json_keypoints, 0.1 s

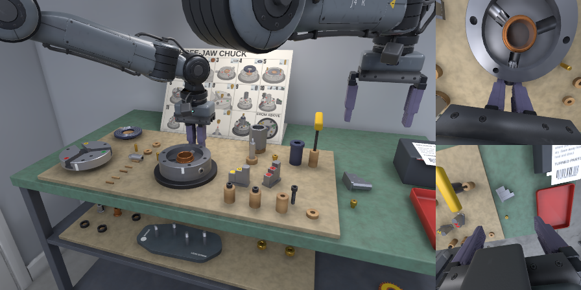R 300 -400 186, 0 0 -100, 0 -100 0, 94. L 333 9 50, 0 0 -100, -2 100 0, 17. Base. Camera -302 -285 382, 85 31 -43, 33 -94 -2
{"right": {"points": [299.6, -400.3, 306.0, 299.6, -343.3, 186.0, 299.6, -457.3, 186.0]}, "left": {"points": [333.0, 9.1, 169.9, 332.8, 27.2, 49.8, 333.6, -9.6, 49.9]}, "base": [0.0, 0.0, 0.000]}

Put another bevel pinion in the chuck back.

{"left": {"points": [333.0, 9.1, 169.9, 332.8, 34.7, 49.8, 333.8, -17.1, 50.0]}, "base": [0.0, 0.1, 0.000]}
